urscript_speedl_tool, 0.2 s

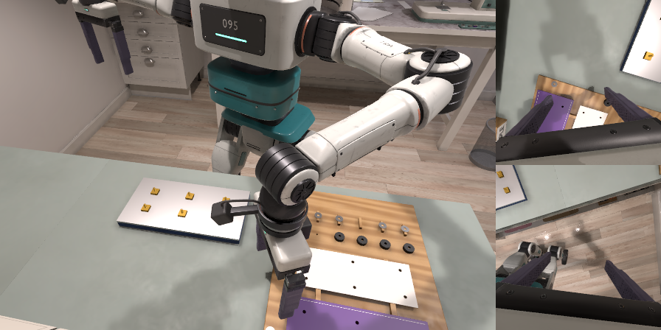R -402 357 842, 0 100 0, -82 0 57, 128. L 46 508 258, 0 100 0, -26 0 97, 122. Base. Camera 587, 0 67 74, 100 0 0

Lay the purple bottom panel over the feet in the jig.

speedl(in_tool([0.000, 0.000, 0.000, 0.00, 0.00, 0.00]), a=5) # right
rq_move(0) # right
speedl(in_tool([-0.158, -0.167, 0.003, -0.02, 0.00, 0.70]), a=5) # left
rq_move(13) # left
set_base([0.000, 0.000, 0.00])
